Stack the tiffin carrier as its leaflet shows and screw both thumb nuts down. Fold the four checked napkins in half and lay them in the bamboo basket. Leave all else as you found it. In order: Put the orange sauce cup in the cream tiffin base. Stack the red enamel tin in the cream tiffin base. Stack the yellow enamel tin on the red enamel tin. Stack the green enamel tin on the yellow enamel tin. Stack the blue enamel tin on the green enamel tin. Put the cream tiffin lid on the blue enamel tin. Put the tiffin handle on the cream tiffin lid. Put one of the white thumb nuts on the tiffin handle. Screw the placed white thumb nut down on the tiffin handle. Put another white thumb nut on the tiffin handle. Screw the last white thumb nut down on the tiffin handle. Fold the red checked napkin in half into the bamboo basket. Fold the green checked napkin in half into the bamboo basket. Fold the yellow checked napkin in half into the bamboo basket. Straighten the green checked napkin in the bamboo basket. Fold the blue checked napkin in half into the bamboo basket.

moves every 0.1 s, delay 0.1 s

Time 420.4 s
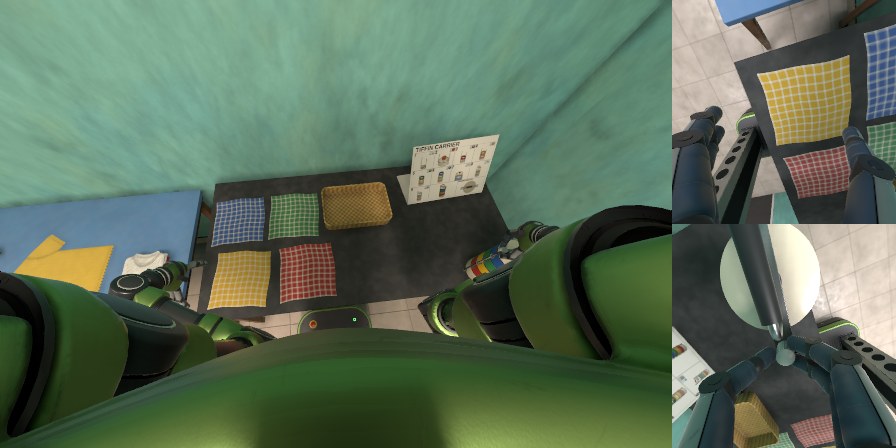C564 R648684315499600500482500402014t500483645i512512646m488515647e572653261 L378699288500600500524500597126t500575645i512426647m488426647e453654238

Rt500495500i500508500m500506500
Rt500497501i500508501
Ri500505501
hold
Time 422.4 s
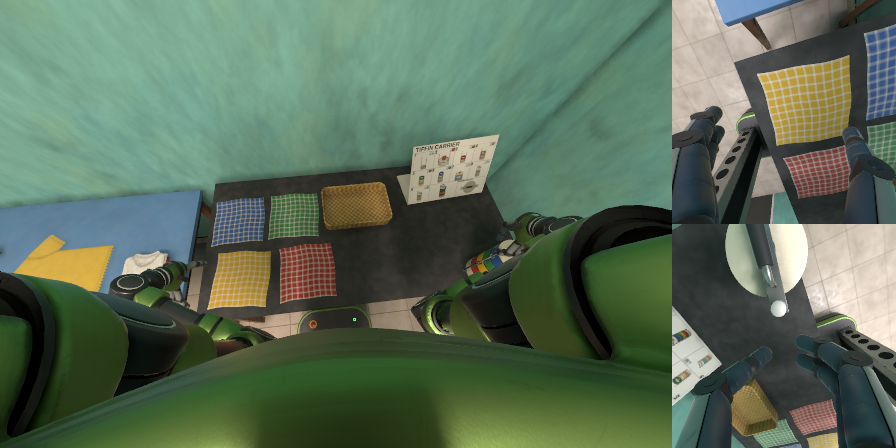C564 R634672316500600500482500402026t500478646i512521647m488520647e564654258 L379699288500600500524500597126t500575645i512426647m488426647e453654238

R453499502
R458499502
R464499501
R470499501
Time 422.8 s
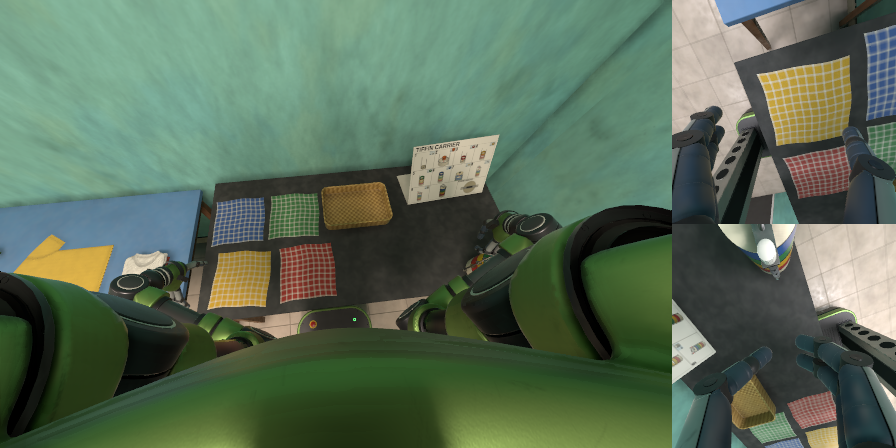C564 R619672318500600500482500402026t500478646i512521647m488520647e555654252 L379699288500600500524500597126t500575645i512426647m488426647e453654238

R477500501
R483500501
R489500500
hold
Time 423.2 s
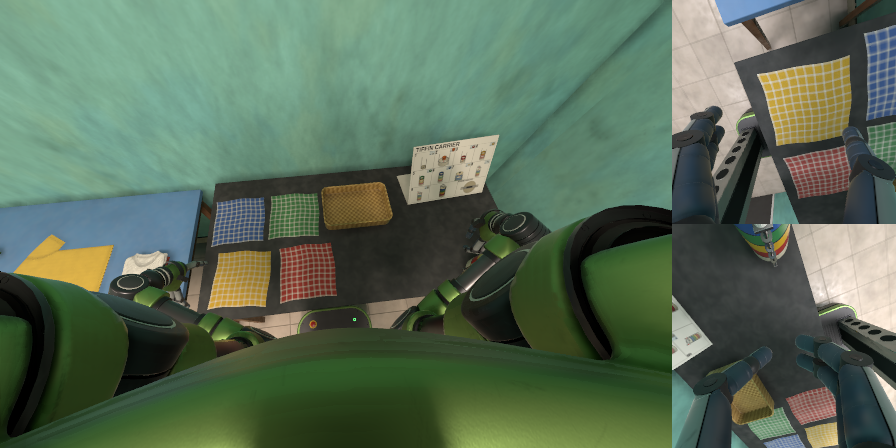C564 R611672318500600500482500402026t500478646i512521647m488520647e552654249 L379699288500600500524500597126t500575645i512426647m488426647e453654238

hold
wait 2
Rt500498501i500502501m500503501
Rt500485504i500515504m500515504
Rt500470504i500529504m500534504
